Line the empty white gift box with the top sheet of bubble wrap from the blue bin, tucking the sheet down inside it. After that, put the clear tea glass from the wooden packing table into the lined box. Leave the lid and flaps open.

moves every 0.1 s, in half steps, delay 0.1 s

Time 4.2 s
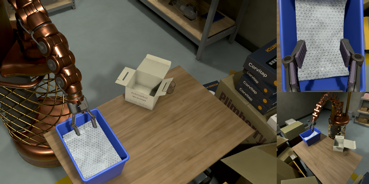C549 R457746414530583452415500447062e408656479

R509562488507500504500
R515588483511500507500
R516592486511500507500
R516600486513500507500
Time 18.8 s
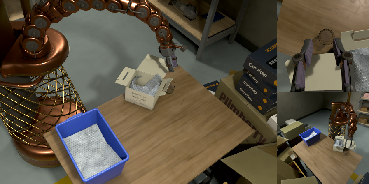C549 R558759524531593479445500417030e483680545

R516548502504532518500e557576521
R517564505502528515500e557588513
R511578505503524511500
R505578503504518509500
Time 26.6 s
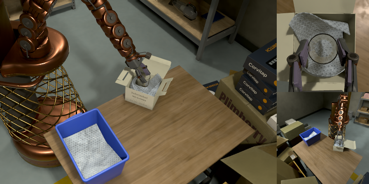C549 R521768509555581480466500406051e458670538

R514574493
R512562495
R509544496
R506532500
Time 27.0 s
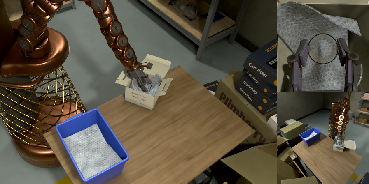C549 R524781508555581480466500406051e463680542

R504526499
R501516498
hold
hold
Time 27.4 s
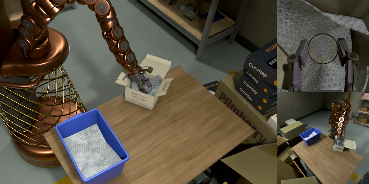C549 R525787508556581480466500406051e465686543

hold
R500500500499500502517
hold
R500500500500500500500
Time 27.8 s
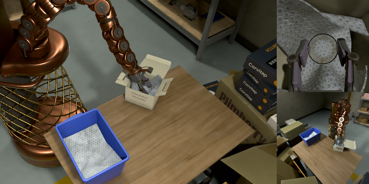C549 R525787508555581480466500406052e465686543

hold
hold
hold
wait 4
R500494500
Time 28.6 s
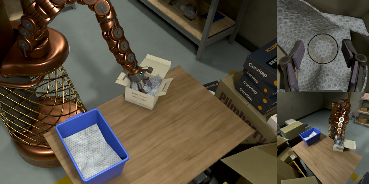C549 R525787508555581480466500406068e466686543

R500464500
R498430499
R496412501
R493412502
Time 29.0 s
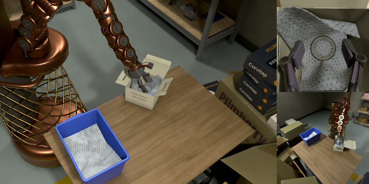C549 R524775508556581480466500406068e461674539

R488406505
R480400507
R475398508e423428455
R475408510
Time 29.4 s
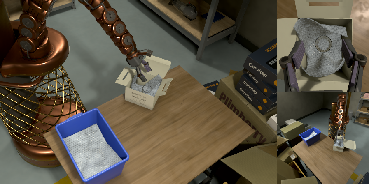C549 R521757509556580480466500406068e451661531

R481432509
R491466504
hold
hold
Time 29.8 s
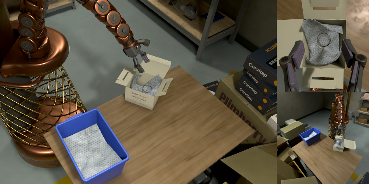C549 R518746510556581480466500406068e440652526

hold
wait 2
R501498498
hold
hold
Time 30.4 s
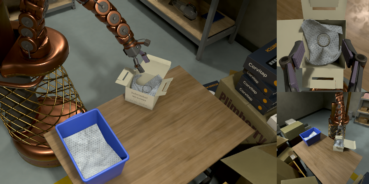C549 R518745510555581480466500406068e440652526

hold
hold
hold
hold
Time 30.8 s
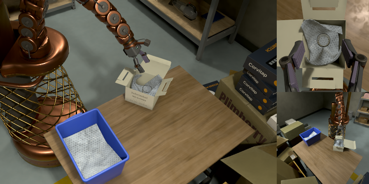C549 R518745510555581480466500406068e440652526

hold
hold
hold
hold
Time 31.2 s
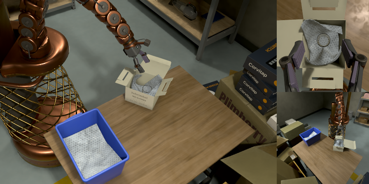C549 R518745510555581480466500406068e440652526

done
